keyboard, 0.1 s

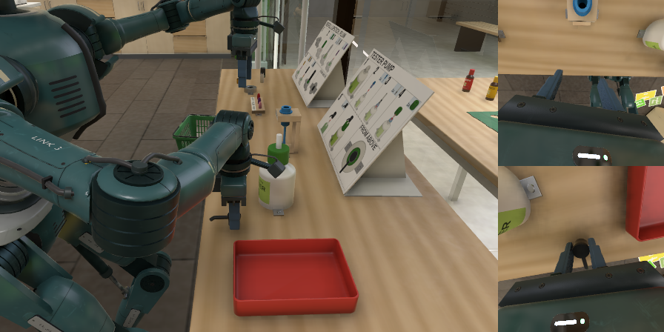R -28 470 591, 0 100 1, 3 1 -100, 28. L -10 277 953, -1 100 0, -17 0 -98, 67. Base. Camera 1317, 0 50 87, 100 0 0

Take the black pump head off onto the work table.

R> f3 x10
